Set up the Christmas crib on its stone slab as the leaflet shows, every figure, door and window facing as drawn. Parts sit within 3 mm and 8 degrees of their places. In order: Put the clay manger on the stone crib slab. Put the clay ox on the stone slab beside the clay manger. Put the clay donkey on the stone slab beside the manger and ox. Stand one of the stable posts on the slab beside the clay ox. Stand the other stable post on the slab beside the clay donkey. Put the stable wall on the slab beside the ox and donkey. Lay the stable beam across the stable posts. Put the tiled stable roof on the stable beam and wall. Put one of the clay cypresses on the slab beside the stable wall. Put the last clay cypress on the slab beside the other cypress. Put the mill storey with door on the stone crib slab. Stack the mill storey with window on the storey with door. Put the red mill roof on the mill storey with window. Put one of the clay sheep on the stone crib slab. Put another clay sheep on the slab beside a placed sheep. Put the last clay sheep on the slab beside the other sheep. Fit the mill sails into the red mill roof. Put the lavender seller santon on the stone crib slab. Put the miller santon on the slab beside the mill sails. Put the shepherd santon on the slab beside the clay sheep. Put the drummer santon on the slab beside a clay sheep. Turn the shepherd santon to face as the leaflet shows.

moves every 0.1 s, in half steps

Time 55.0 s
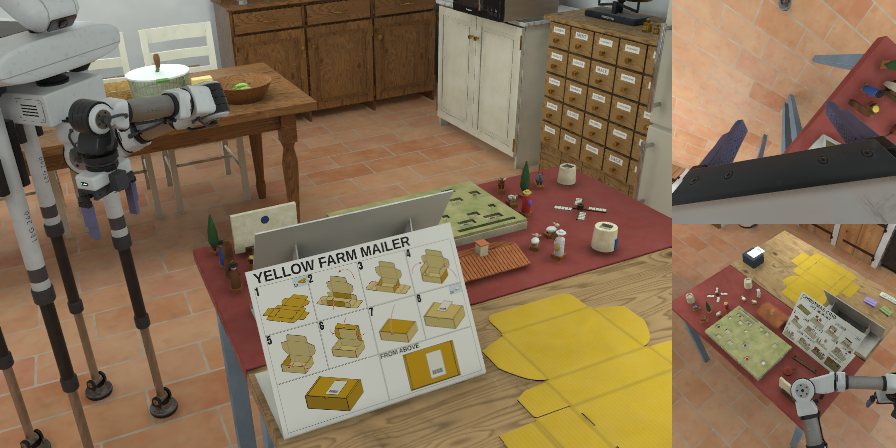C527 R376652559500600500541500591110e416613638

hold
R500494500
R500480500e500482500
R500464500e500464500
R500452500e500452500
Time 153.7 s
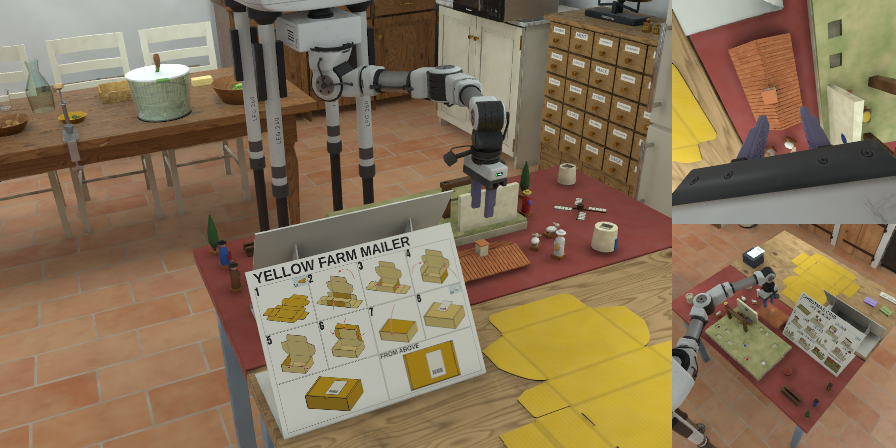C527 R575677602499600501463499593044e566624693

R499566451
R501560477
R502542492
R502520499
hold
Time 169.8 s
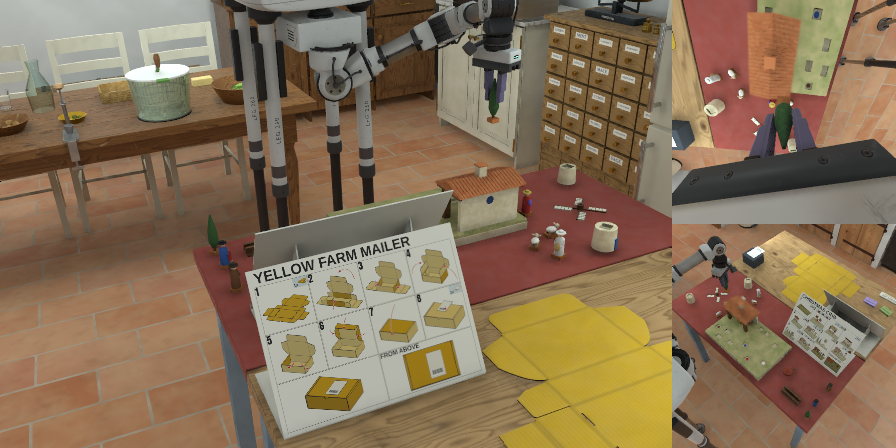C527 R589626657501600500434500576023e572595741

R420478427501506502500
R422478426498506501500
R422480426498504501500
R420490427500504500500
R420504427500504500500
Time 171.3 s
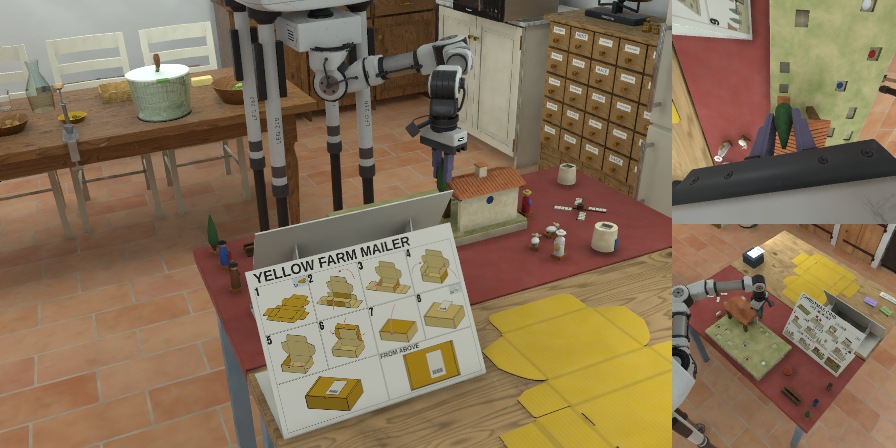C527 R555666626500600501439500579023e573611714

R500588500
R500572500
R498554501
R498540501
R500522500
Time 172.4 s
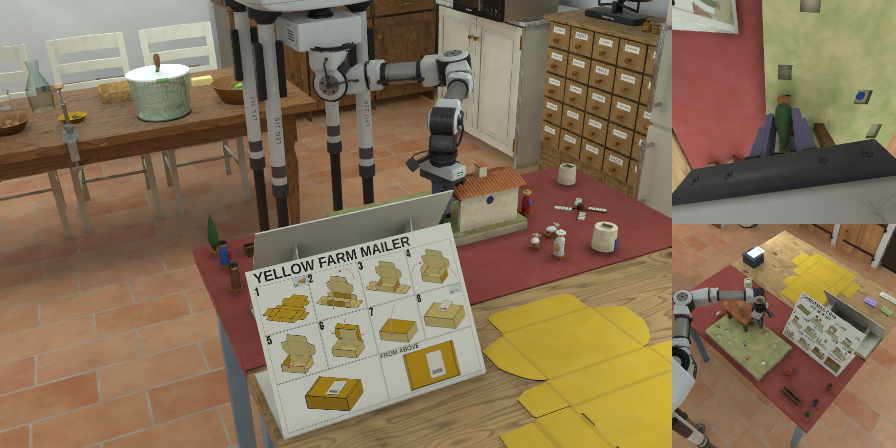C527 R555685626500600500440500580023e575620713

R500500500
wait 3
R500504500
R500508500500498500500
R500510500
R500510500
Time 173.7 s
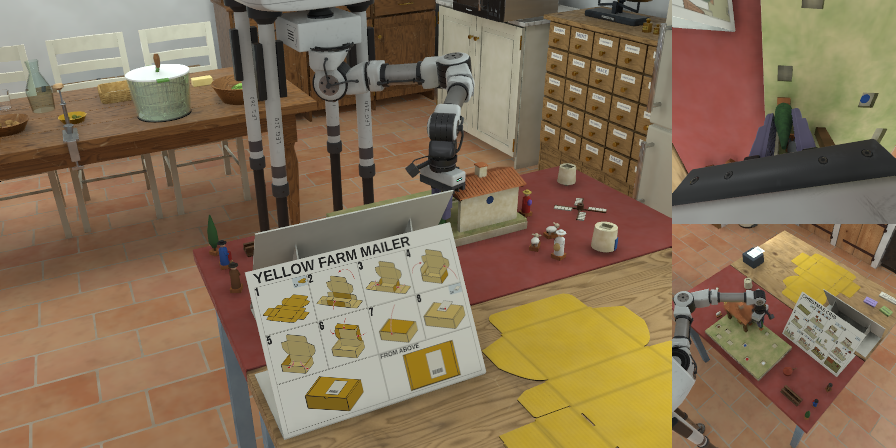C527 R555689626500600501439500579023e575622713

hold
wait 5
R500500500500500500515
hold
hold
hold
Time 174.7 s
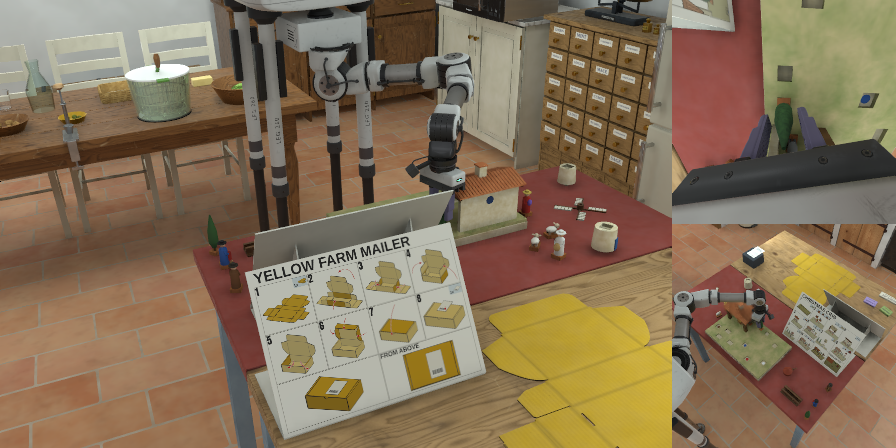C527 R555689626500600500439500579038e575622713

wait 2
R500490500
R500468500
R500442500
R500422500
R486414499500500500504
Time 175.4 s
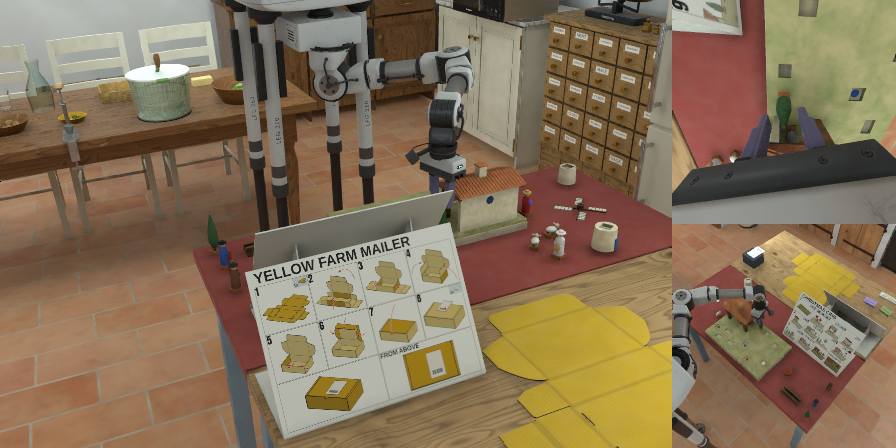C527 R555678626500600500439500579038e574616714

R461414498500502500500
R431428498500506500500
R409454499500510500500
R395480500501514502500
R390496498501518502500
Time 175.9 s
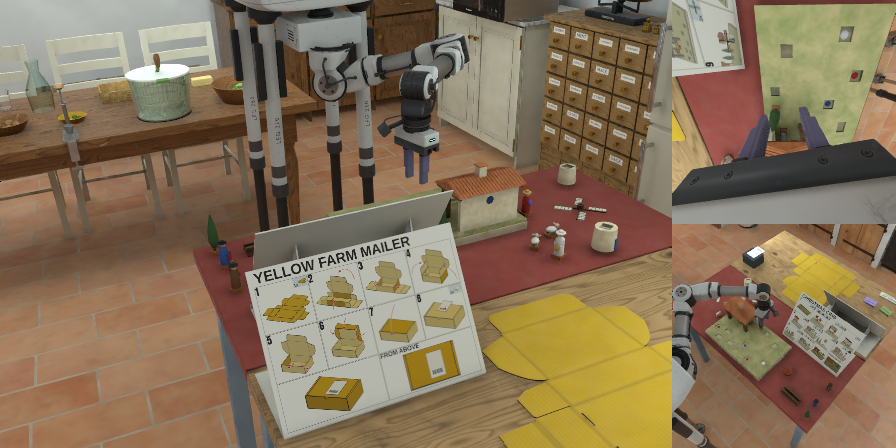C527 R536663626500600500445500583042e571608709

R388504499500520500500
R388506499500522500500
R390508498500524500500
R390508498501524502500
R390508498501526502500
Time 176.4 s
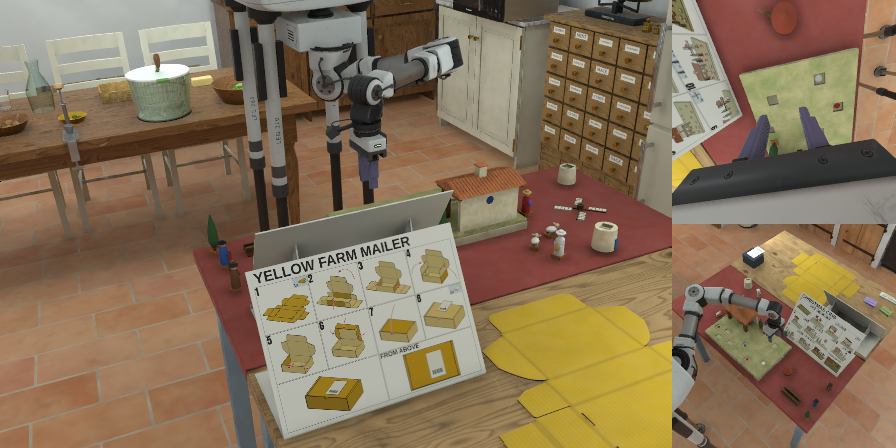C527 R507665626501600500463500593042e564607696

R388508499499526503500
R390508498498528501500
R390508498500528500500
R390508498500528500500
R391510500500528500500
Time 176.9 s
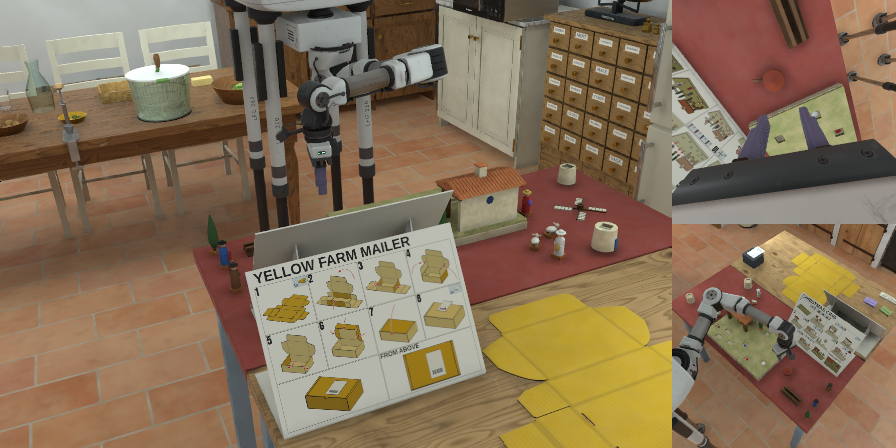C527 R478667625500600500487500599042e550607679

R391508500498528501500
R390508498499526503500
R388508499501526502500
R389508501500526500500
R391508500498524501500
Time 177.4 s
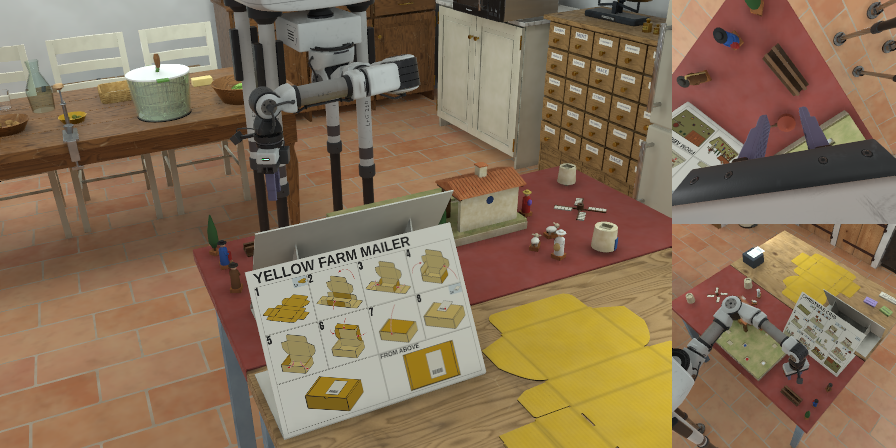C527 R449669625500600500511500599042e530609664

R391508500498522501500
R391508500500520500500
R389508501500518500500
R395512500498516501500
R406518498498512501500
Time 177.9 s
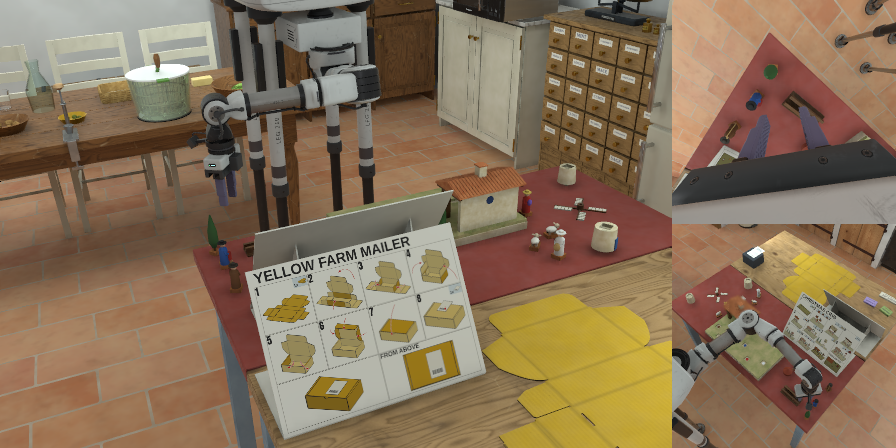C527 R420671625500600500529500596042e506611654

R429526499
R457536500500502500500
R482532501
R496516500
hold
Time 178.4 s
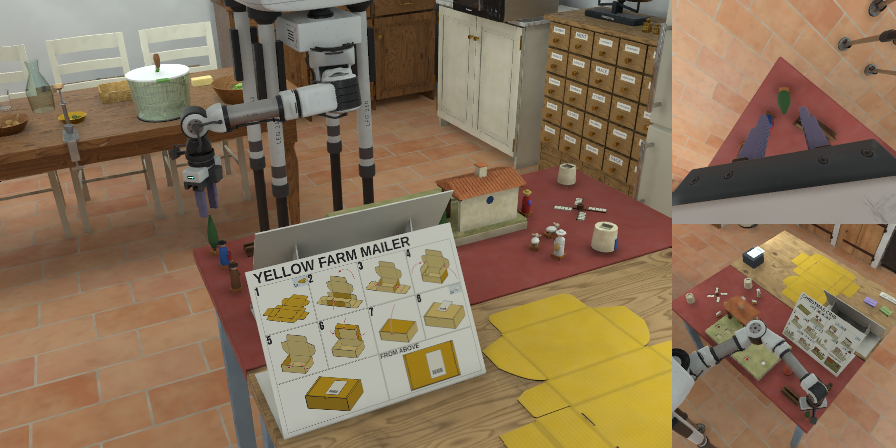C527 R410678625500600500532500595042e496615652

hold
hold
hold
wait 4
R500520500
R500542500
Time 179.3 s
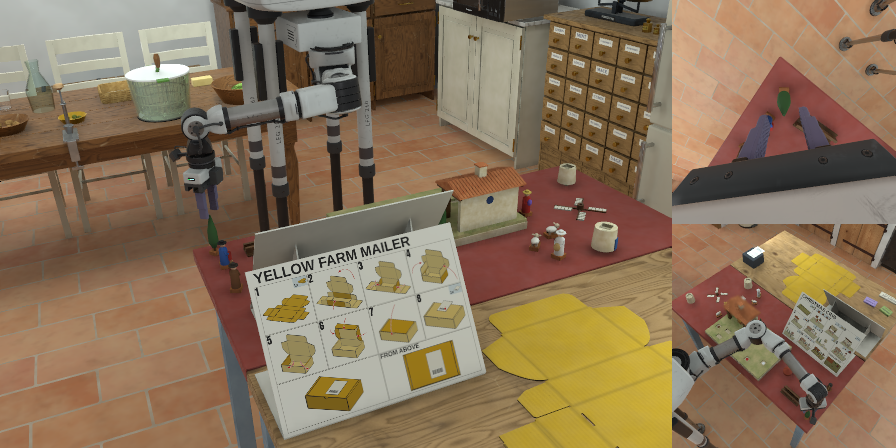C527 R410681625500600500532500595042e496616652

R500554500
R500552500
R500544500
R500536500
R500528500
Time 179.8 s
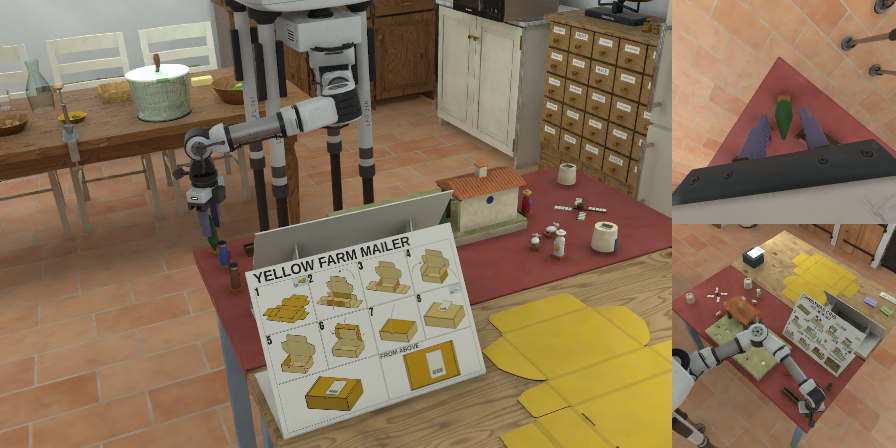C527 R410692625500600500532500595042e495622651

R500522500
R500512500
R500504500
hold
R500500500500500500460
R500500500500500500460
R500500500500500500460
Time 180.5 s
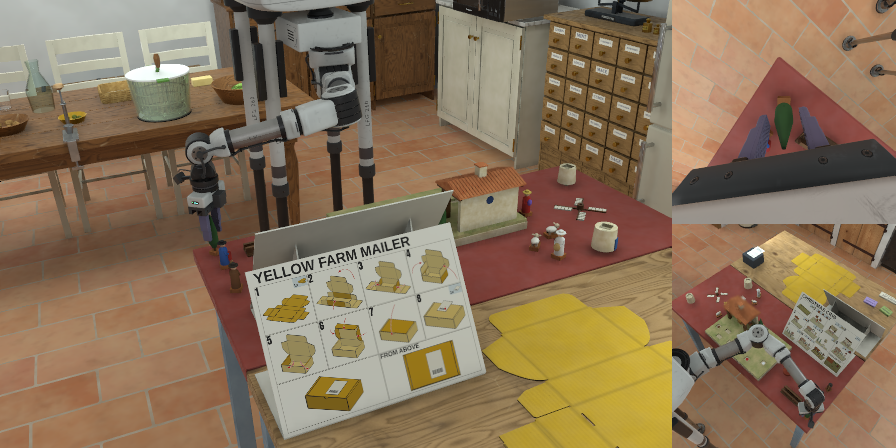C527 R410695625500600500532500595040e495623651

hold
R500500500500500500468
hold
R500498500
R500492500
R500486500
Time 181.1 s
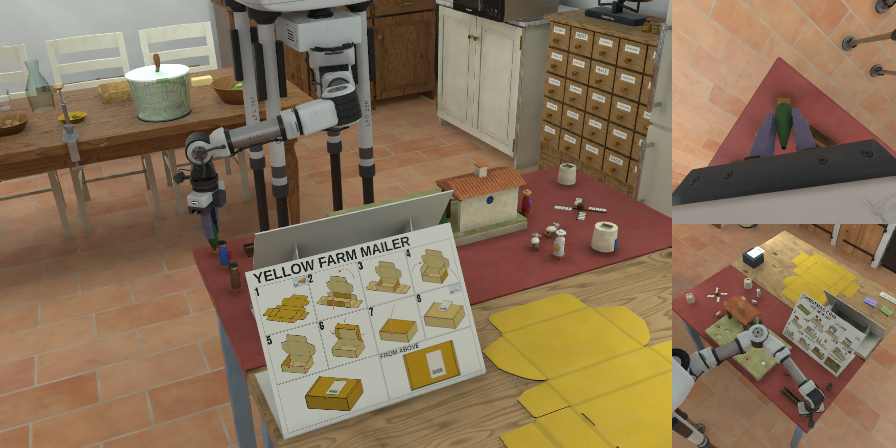C527 R410694625500600500532500595023e495623651

R500478500
R500474500
R499480498
hold
R500500500
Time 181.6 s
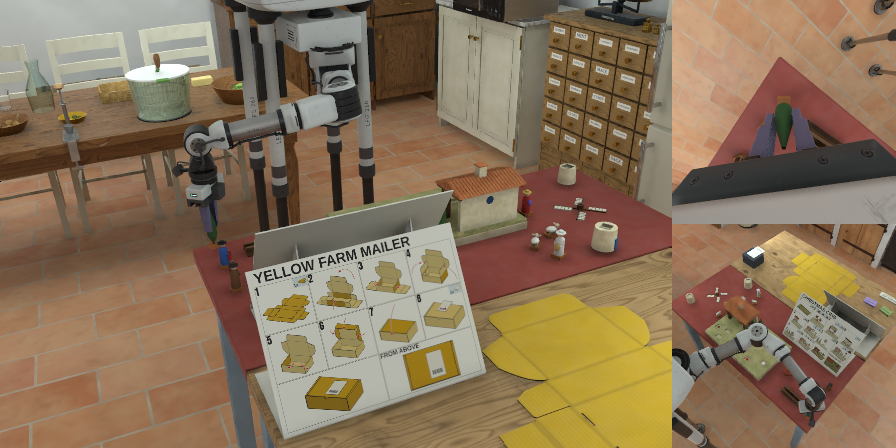C527 R410689625500600500532500595023e496621651

hold
R501496502
R504478500500498500500
R511458499500496500500
R531444499501492502500
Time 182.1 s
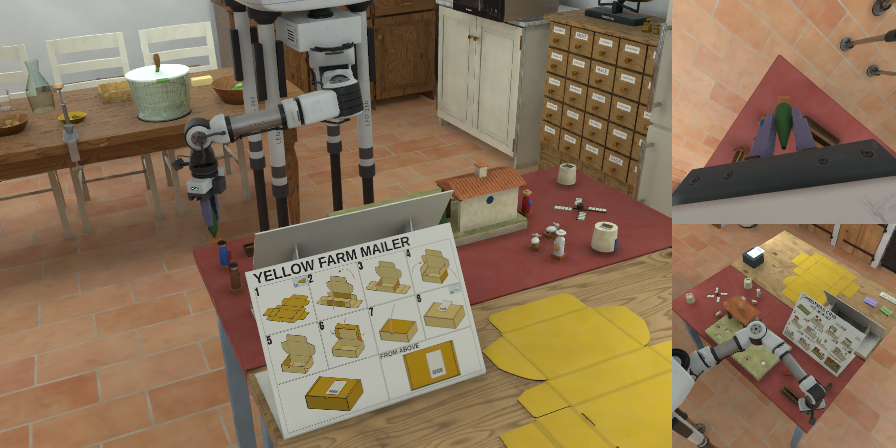C527 R411684625500600500530500595023e497619652

R555440497501488502500
R584454496500484500500
R603472497500482500500
R612488497502478499500
R612496497502476499500
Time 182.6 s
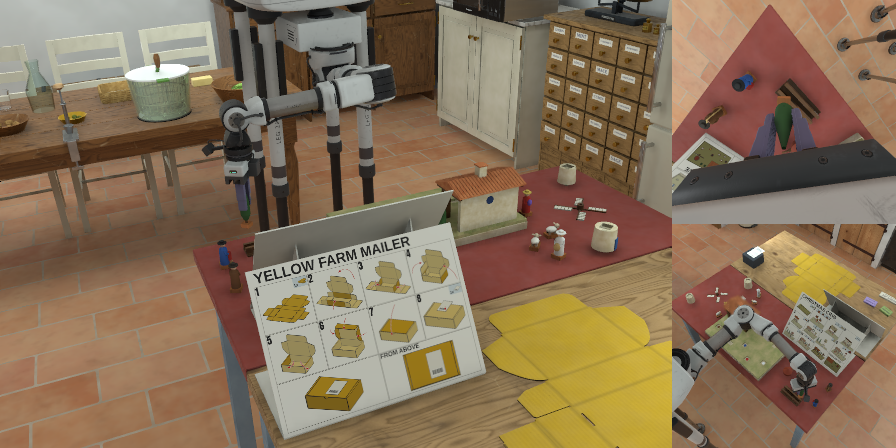C527 R436675624499600500513500599023e517612657

R613502498502476499500
R613504498500476500500
R613504498499474498500
R612504497501472497500
R612504497502472499500
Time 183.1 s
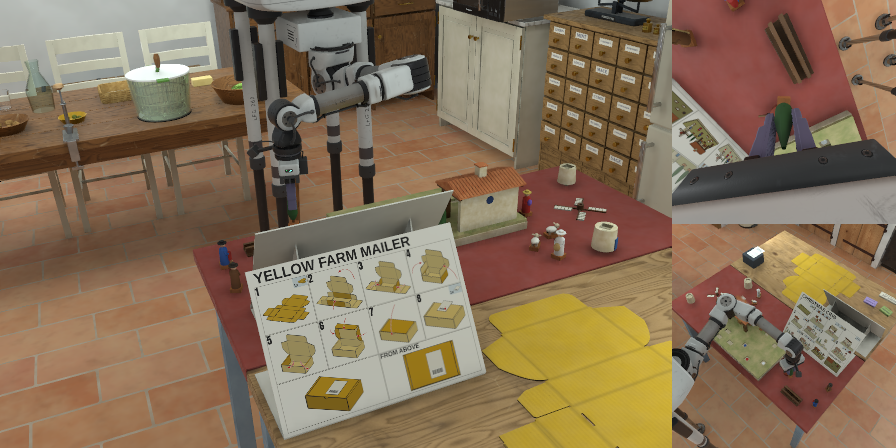C527 R465676624500600500490500599023e540611669

R613504498502472499500
R613504498500472500500
R613504498499472498500
R612504497499474498500
R612504497502474499500
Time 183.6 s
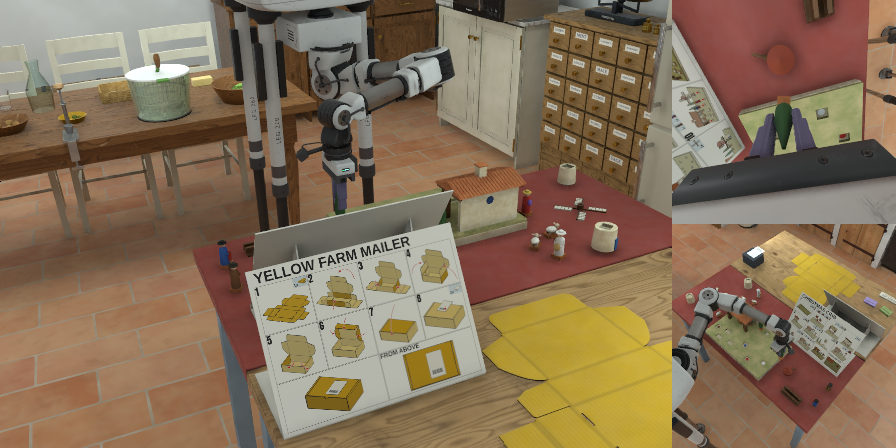C527 R495677623500600500466500594023e557610685

R614504497502474499500
R614504497500476500500
R612504497499478498500
R612504497499480498500
R612506497500482500500
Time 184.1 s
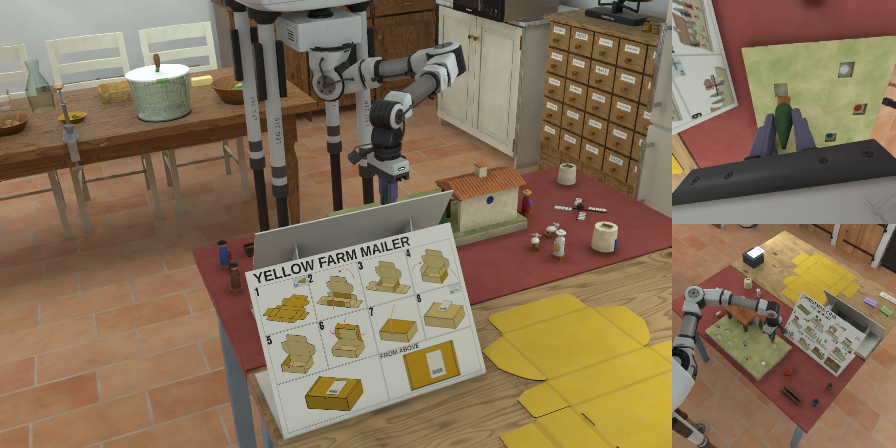C527 R524678622501600500447500585023e567611699

R607508497500484500500
R589514497500486500500
R569520497499490498500
R542528498
R518530499
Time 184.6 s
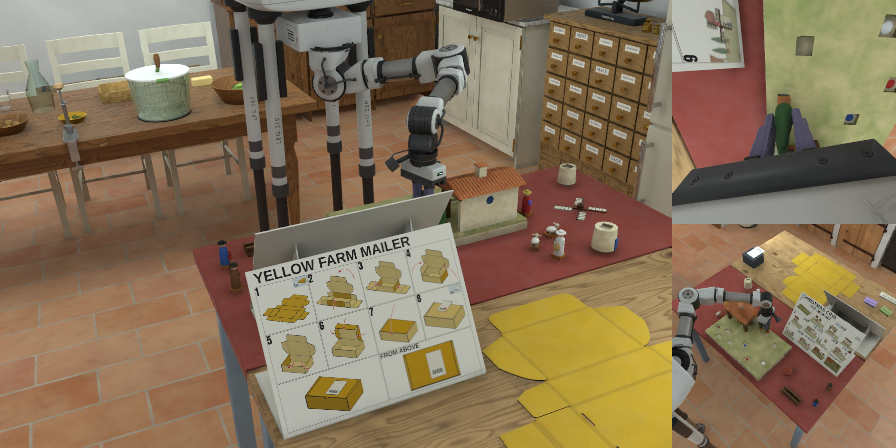C527 R543684621501600500440501580023e571614706

R504520500
hold
R500500500
hold
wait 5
R500504500502500499500
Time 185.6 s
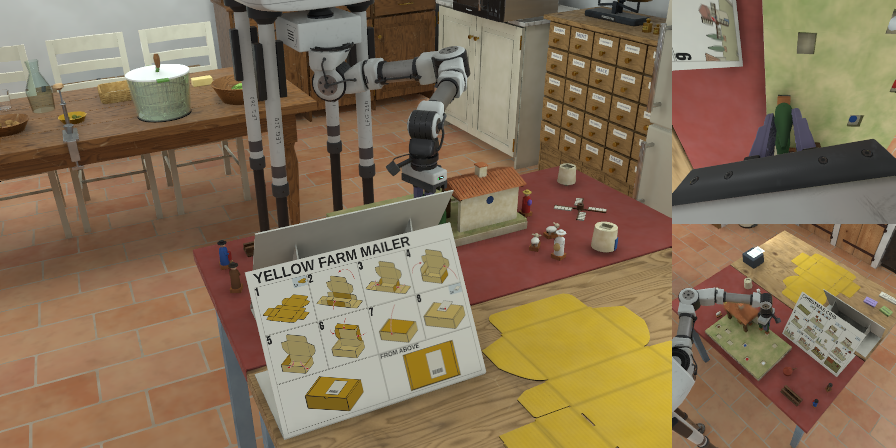C527 R543685621501600500440501580023e571616706

R500508500
R500510500
R500510500
R500508500
R500508500
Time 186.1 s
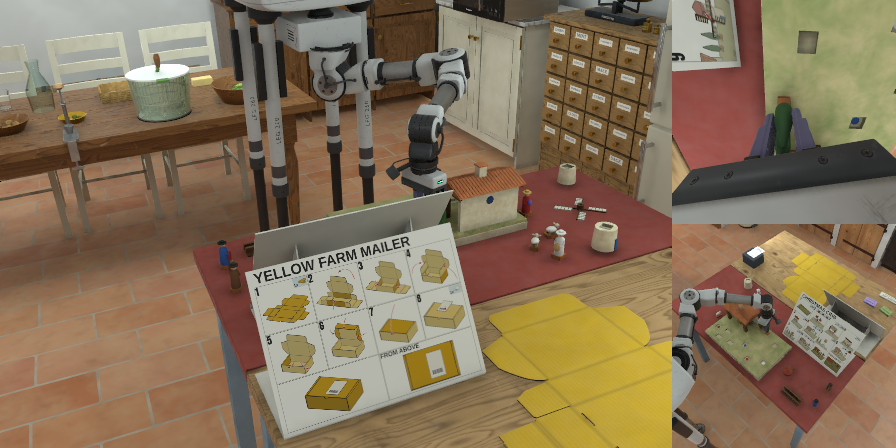C527 R543688621501600500440500580023e571617706

R500508500
R498508501
hold
R500502500501500502500
R500500500
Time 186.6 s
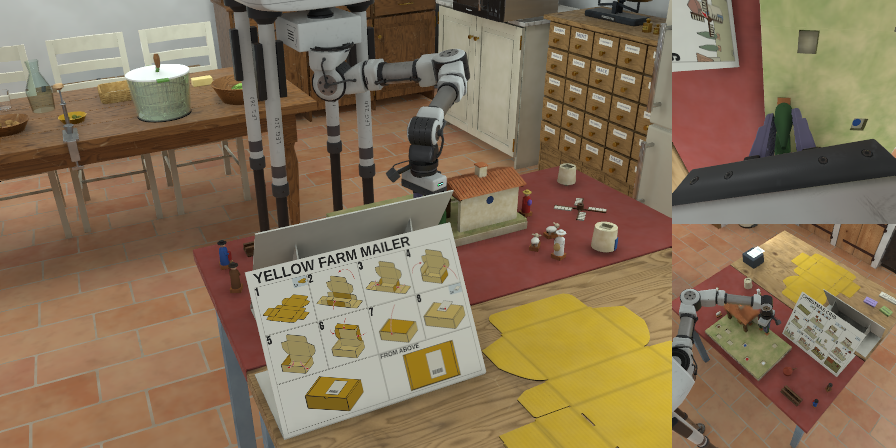C527 R543689621501600501440500580023e571617705

hold
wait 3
R500500500500500500514
hold
hold
hold
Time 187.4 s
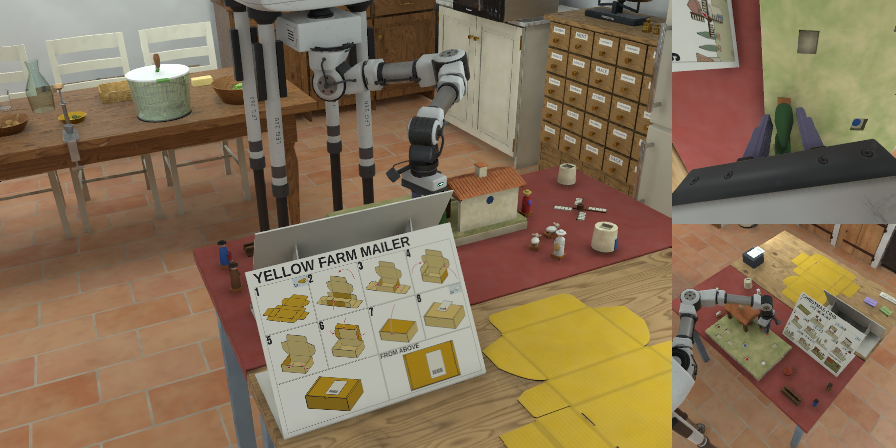C527 R543689621501600501440500580037e571617705

hold
hold
R500488500
R500468500
R500442500
R500420500
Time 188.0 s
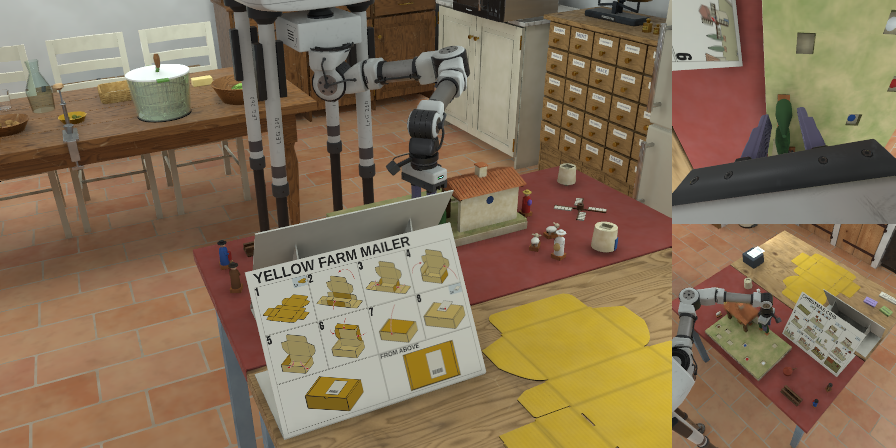C527 R543683621501600501440500580037e571614706

R500404500
R502394499
R512396501
R531408504
R549448507
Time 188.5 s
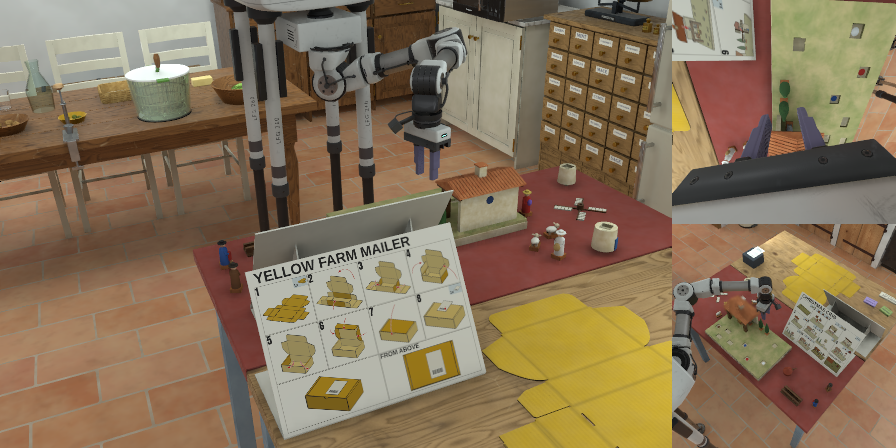C527 R546657622501600501440500580037e569602708

R561508508
R557546508
R541554505
R522538502
R509518500
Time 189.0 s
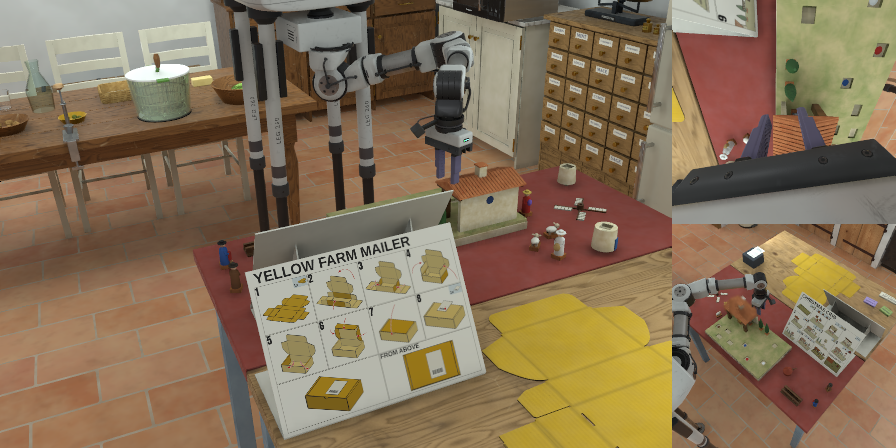C527 R558664623500600501440500580037e571607712

hold
hold
hold
B502502500
B508508500
B517517500
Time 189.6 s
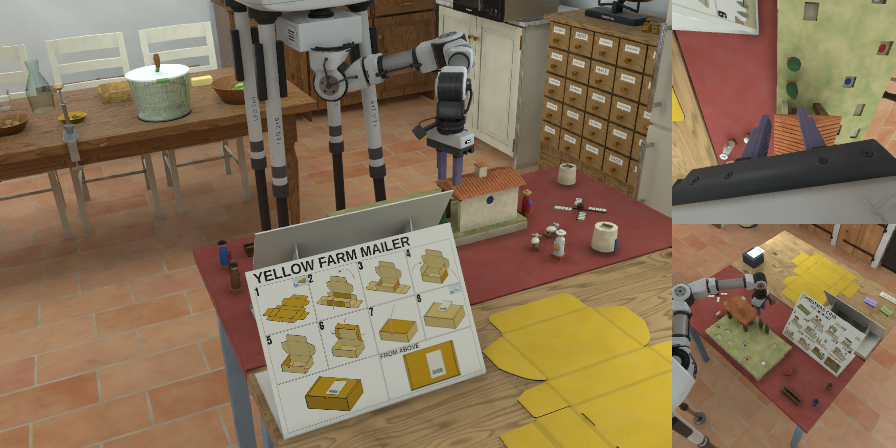C527 R559664623501600501440500580037e573607711

B526526500
B533533500
B537536500
B538537500
R500500500 B536536500
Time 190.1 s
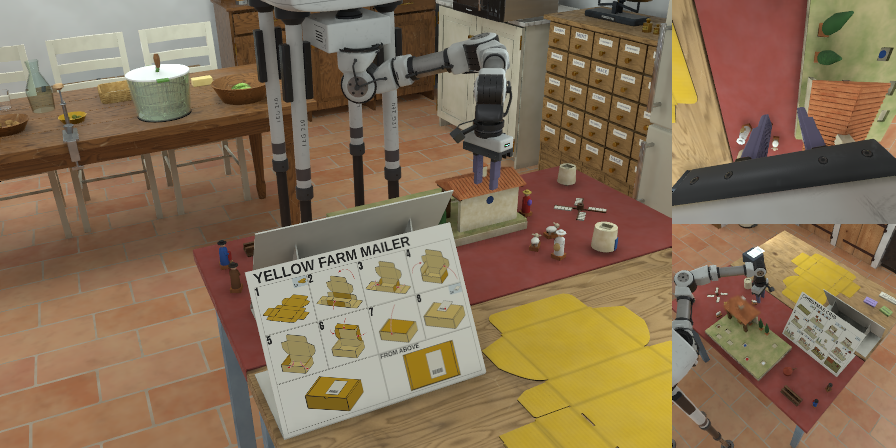C527 R581664614501600501440500580037e595607702

B532533500
B527527500
B519519500
B510510500
hold
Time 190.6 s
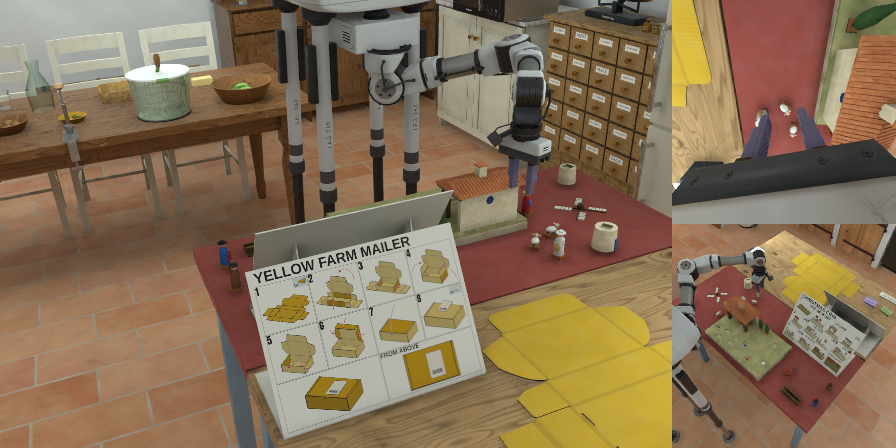C527 R598665607500600501440499580037e611607696

hold
hold
hold
hold
hold
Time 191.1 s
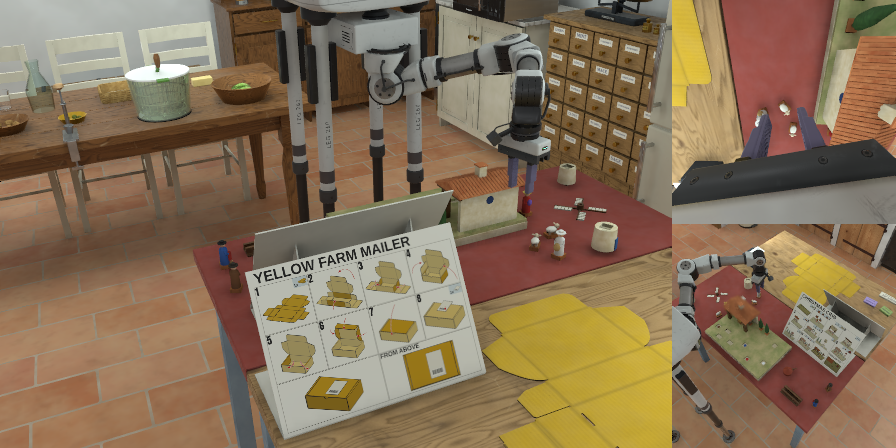C527 R598664607501600501440500580037e611607696

R500496500500500500537
R502480504500496500500
R507464510500488500500
R523468535500470500500
R540484558500454500500
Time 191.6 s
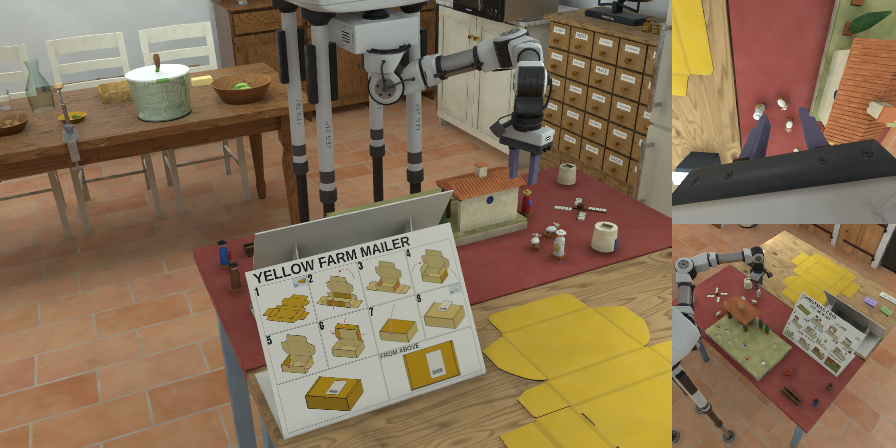C527 R600659610501600501432500573048e611604699

R551506575500438500500
R552520576500428500500
R550528573500424500500
R547528566497424499500
R551530557500422500500
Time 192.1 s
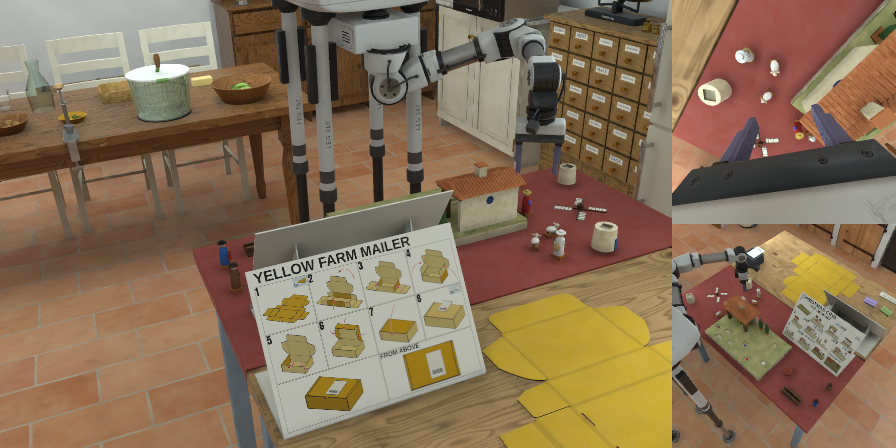C527 R613664629501600500402501519074e614602719

R555532548500422500500
R561536529500424500500
R563536512500424500500
R564536488500424500500
R563536469499424498500
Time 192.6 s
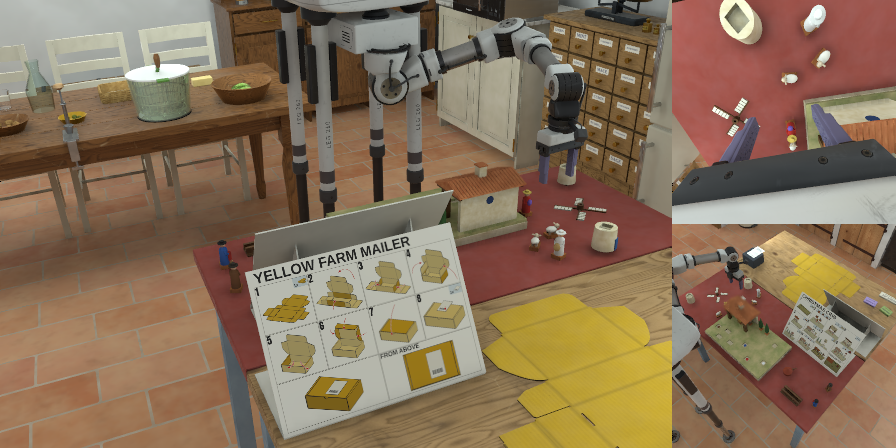C527 R629672635500600500413500450074e615604723

R559534450499424498500
R556532440499424498500
R557530429500424500500
R559532423500428500500
R553536426499440498500
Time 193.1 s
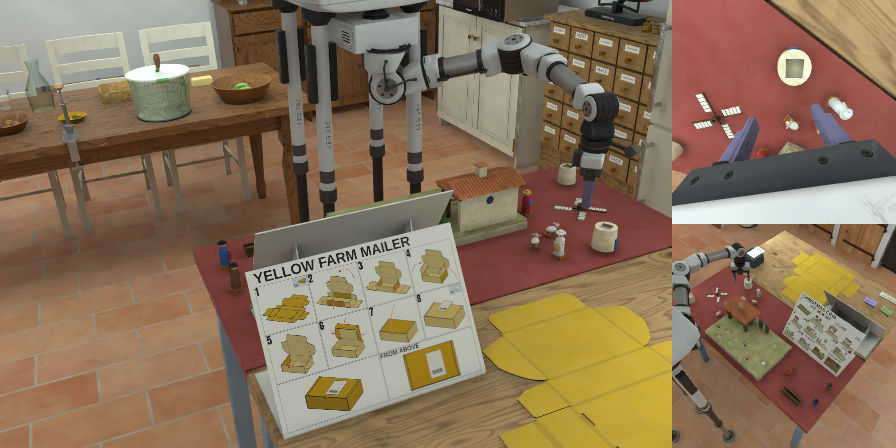C527 R644681619499600500465500406074e614611703

R547538436499454498500
R531540456499474498500
R516540475
R506528490
hold
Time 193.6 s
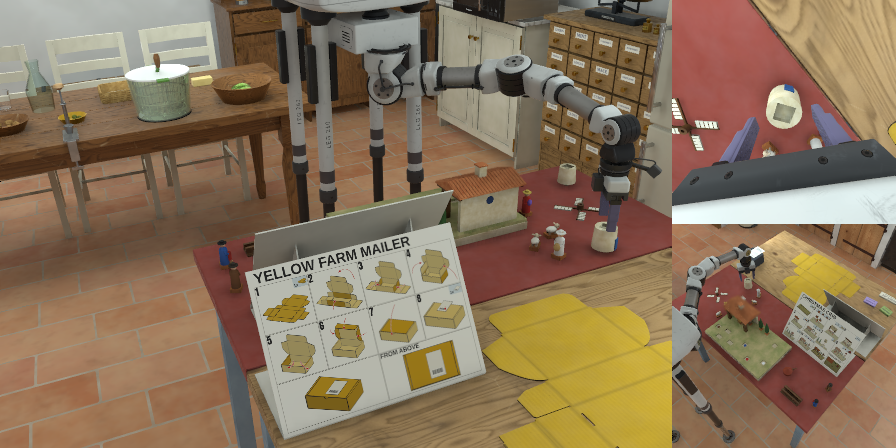C527 R652690609500600500486500401074e611620689

hold
hold
hold
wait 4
R500520500
R498542501500498500500
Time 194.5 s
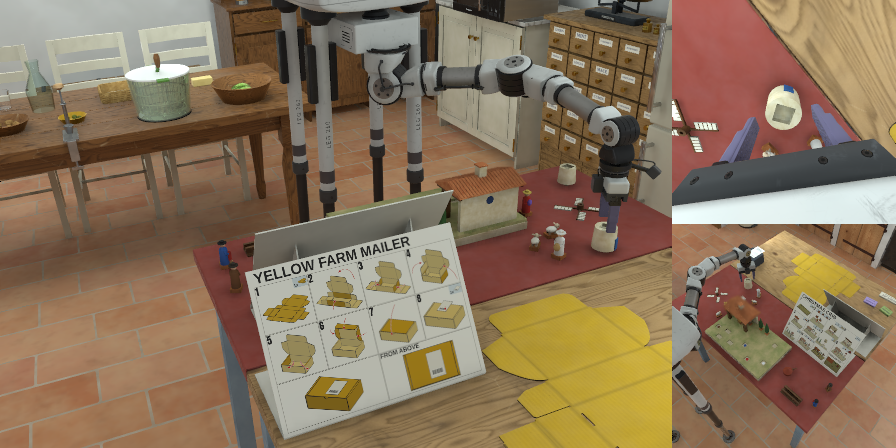C527 R652692609500600499486500401074e611621689

R498550501
R500540500
R500532500
R500524500
R498514501
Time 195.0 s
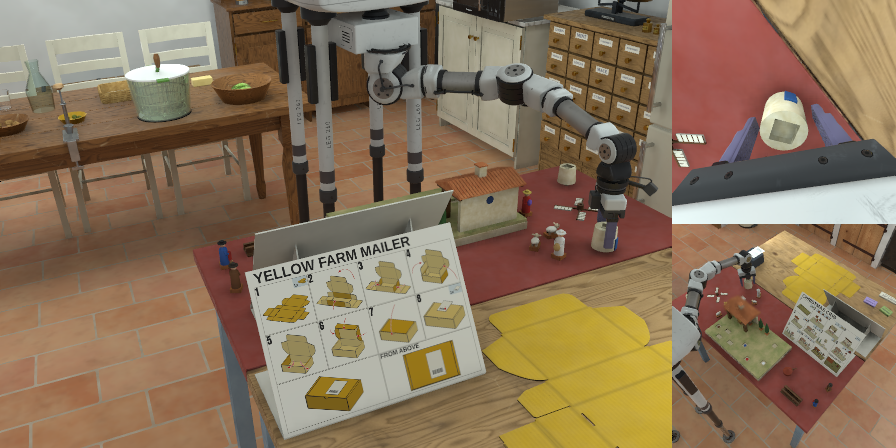C527 R651702609500600500487500401074e611626688

R500504500
R500500500
R500500500500500500460
R500500500500500500460
R500500500500500500460
hold
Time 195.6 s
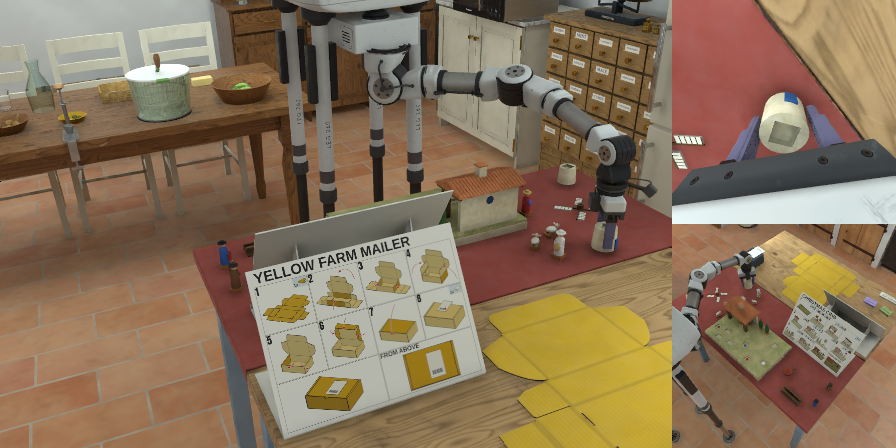C527 R651702609500600500487500401056e611627688

R500500500500500500460
R500500500500500500490
R500498500500500500490
R500494500500500500490
R500486500
R500476500
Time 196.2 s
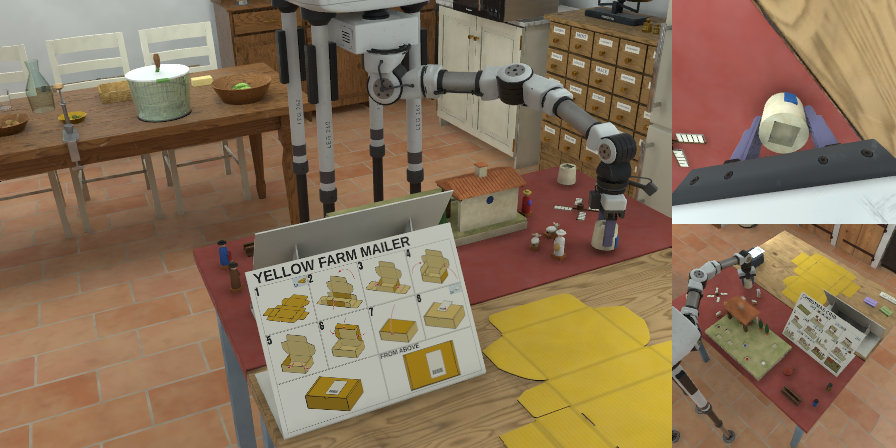C527 R651701609500600499487500401055e612626689

R500472500
R500480500
hold
hold
hold
R500478500
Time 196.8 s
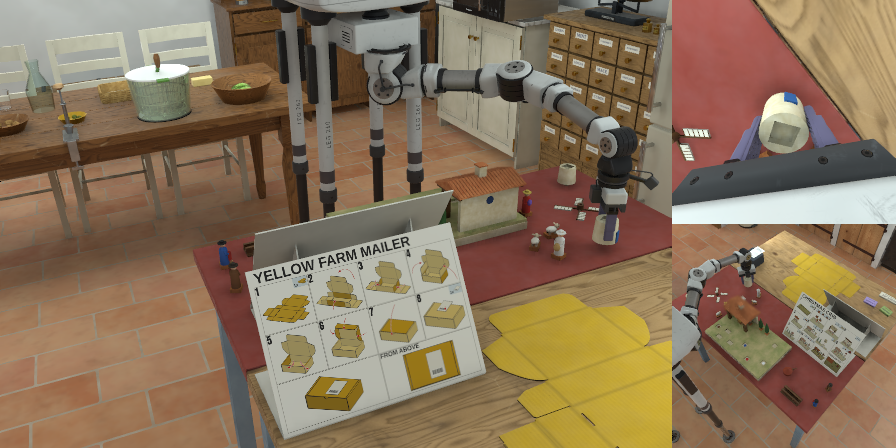C527 R651697609500600500487500401055e611624689

R500452500
R500426500
R500412500
R500398500
R498392501500504500500
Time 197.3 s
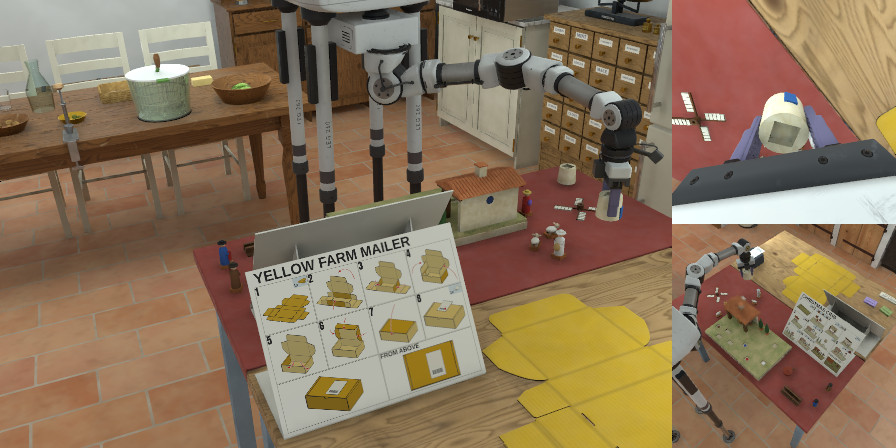C527 R651678609500600499487499401055e611614690

R492390502500518500500
R477396503501536502500
R446414506500550500500
R419436510500560500500
R402462512500568500500
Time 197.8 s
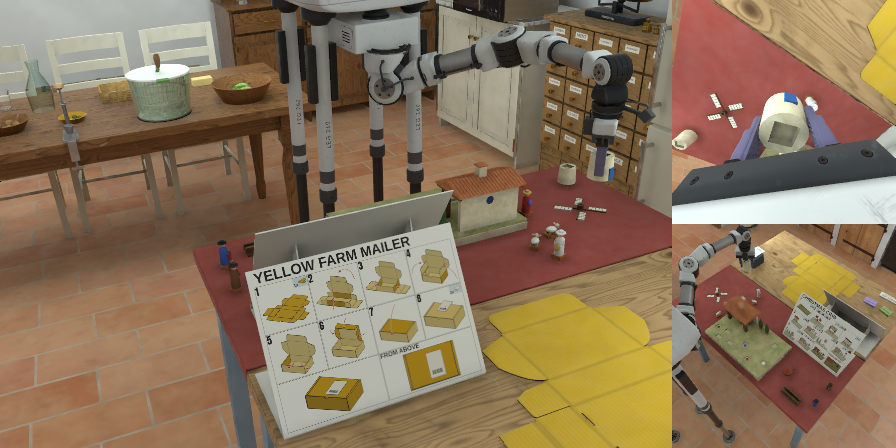C527 R641654610501600499454500411055e609601695

R395484511501574502500e508486541
R395500511501578502500e514508535
R399506511501578502500e512512527
R404508511501578502500e508508519
R405508510501578502500
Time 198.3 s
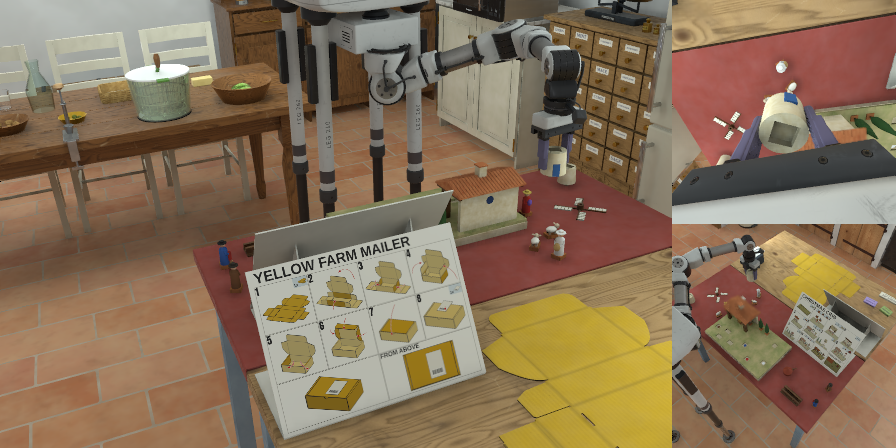C527 R615653614501600500408500461055e611600704

R408508511501578502500
R410508510501580502500
R412508509500580500500
R413508508500578500500
R413506508501576502500
